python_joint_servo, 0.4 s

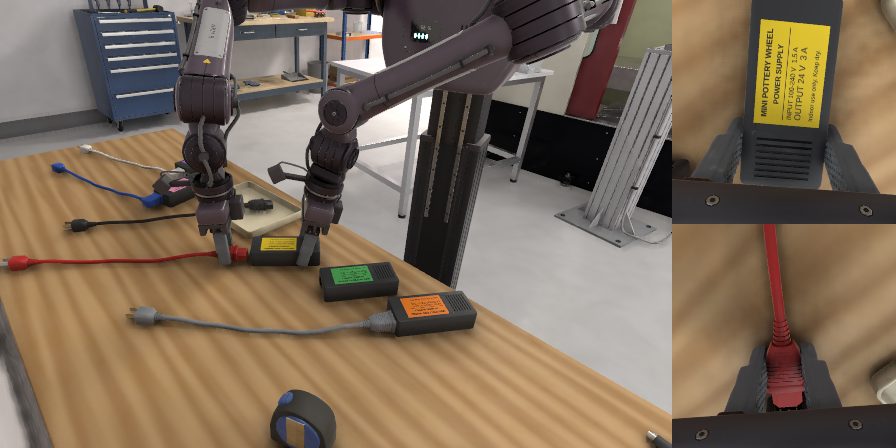R joints 87 34 -117 73 -61 9 7, 539 -230 19, -4 5 -100, -82 -57 0, 25. L joints 88 -3 -120 81 -47 -6 120, 451 -115 19, 15 -21 -97, -83 -56 0, 58. Torso joints 761. Base. Camera 1008 268 472, -75 -42 -50, -51 86 4
right.servo_j([1.518, 0.586, -2.049, 1.281, -1.064, 0.155, 0.128])
right.gripper.move(0.025)
left.servo_j([1.529, -0.056, -2.101, 1.418, -0.814, -0.100, 2.087])
left.gripper.move(0.058)
torso.move(0.761)
base.move(0.000, 0.000, 0.000)

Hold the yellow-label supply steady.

right.servo_j([1.518, 0.587, -2.047, 1.289, -1.064, 0.151, 0.134])
right.gripper.move(0.000)
left.servo_j([1.529, -0.055, -2.101, 1.419, -0.816, -0.100, 2.087])
left.gripper.move(0.048)
